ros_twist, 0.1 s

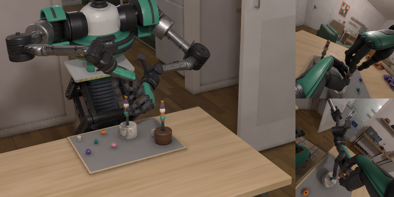R 536 -81 167, 1 0 -100, -7 100 0, 21, tips 15 29 124, 24 64 125, 7 64 125, -10 40 66, -21 39 60. L 536 -72 114, 15 -89 -42, -98 -17 1, 8, tips 15 -34 124, 25 -56 125, 6 -57 124, -10 -43 56, -22 -42 51. Base. Camera 2057 -626 884, -84 35 -41, 40 91 -4

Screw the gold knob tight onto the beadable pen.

right_twist: {linear: {x: 0.003, y: -0.003, z: 0.004}, angular: {x: 0.02, y: -0.01, z: 1.40}}
right_gripper: {position: 0.021}
right_thumb: {thumb_x: 0.000, thumb_y: 0.000, thumb_z: 0.000}
right_index: {index_x: 0.000, index_y: 0.000, index_z: 0.000}
right_middle: {middle_x: 0.000, middle_y: 0.000, middle_z: 0.000}
right_ring: {ring_x: 0.000, ring_y: 0.000, ring_z: 0.000}
right_little: {little_x: 0.000, little_y: 0.000, little_z: 0.000}
left_twist: {linear: {x: 0.000, y: 0.000, z: 0.000}, angular: {x: 0.00, y: 0.00, z: 0.00}}
left_gripper: {position: 0.000}
left_thumb: {thumb_x: 0.000, thumb_y: 0.000, thumb_z: 0.000}
left_index: {index_x: 0.000, index_y: 0.000, index_z: 0.000}
left_middle: {middle_x: 0.000, middle_y: 0.000, middle_z: 0.000}
left_ring: {ring_x: 0.000, ring_y: 0.000, ring_z: 0.000}
left_little: {little_x: 0.000, little_y: 0.000, little_z: 0.000}
cmd_vel: {linear: {x: 0.000, y: 0.000}, angular: {z: 0.00}}
